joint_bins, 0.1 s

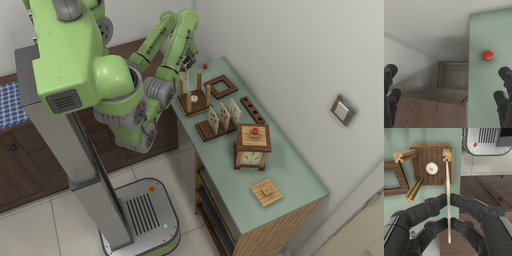R joints -46 11 75 31 129 146 -10, 414 193 267, -3 14 -99, -100 -2 2, 0, tips 18 -5 145, 18 7 146, -18 7 145, -18 -5 146. L joints 29 -8 44 80 27 -97 88, 546 467 162, 48 31 -82, 5 -95 -32, 126, tips 18 74 147, 18 -74 147, -18 -74 147, -18 74 147. Torso joints 828. Base. Camera 45 -779 1188, 23 56 -80, 92 -39 -1

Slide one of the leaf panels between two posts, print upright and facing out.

128 127 127 130 129 127 129 0 128 128 128 128 128 128 128 128 128 128 128 128 128 128 128 128 128 128 128 255 128 128 128 128 128 128 128 128 128 128 128 128 128 128 128 128
